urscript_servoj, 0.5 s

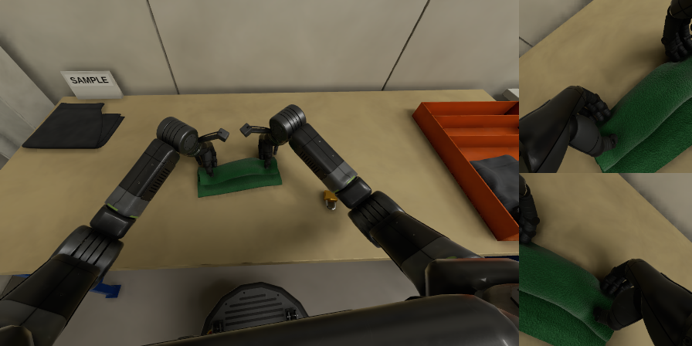R joints 42 16 -37 85 28 -85 33, 537 -95 24, -22 10 -97, 97 8 -22, 31, tips 15 23 124, 21 70 126, 4 70 125, -12 71 122, -28 73 109. L joints 43 17 -41 87 30 -85 37, 526 84 24, -23 -10 -97, -97 9 22, 31, tips 15 -24 124, 21 -70 126, 4 -70 125, -13 -71 122, -28 -73 109. Torso joints 305. Base. Head -8 52. Camera 81 -10 587, 58 -9 -81, -14 -99 0
servoj([0.7270, 0.2715, -0.6402, 1.4886, 0.4870, -1.4825, 0.5753]) # right
rq_move(172) # right
set_thumb([0.015, 0.023, 0.124]) # right
set_index([0.021, 0.070, 0.126]) # right
set_middle([0.004, 0.070, 0.125]) # right
set_ring([-0.012, 0.071, 0.122]) # right
set_little([-0.028, 0.073, 0.109]) # right
servoj([0.7437, 0.2961, -0.7136, 1.5216, 0.5215, -1.4796, 0.6446]) # left
rq_move(173) # left
set_thumb([0.015, -0.024, 0.124]) # left
set_index([0.021, -0.070, 0.126]) # left
set_middle([0.004, -0.070, 0.125]) # left
set_ring([-0.013, -0.071, 0.122]) # left
set_little([-0.028, -0.073, 0.109]) # left
set_torso([0.305])
set_base([0.000, 0.000, 0.0000])
set_head([-0.1400, 0.9089])

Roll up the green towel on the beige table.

servoj([0.7190, 0.2717, -0.6426, 1.4869, 0.4855, -1.4765, 0.5760]) # right
rq_move(169) # right
set_index([0.021, 0.071, 0.126]) # right
set_middle([0.004, 0.071, 0.125]) # right
set_little([-0.028, 0.072, 0.109]) # right
servoj([0.7370, 0.2968, -0.7156, 1.5169, 0.5200, -1.4713, 0.6427]) # left
rq_move(166) # left
set_thumb([0.015, -0.022, 0.124]) # left
set_index([0.021, -0.069, 0.126]) # left
set_middle([0.003, -0.072, 0.125]) # left
set_ring([-0.013, -0.069, 0.122]) # left
set_little([-0.028, -0.072, 0.109]) # left
set_base([0.000, 0.000, -0.0002])
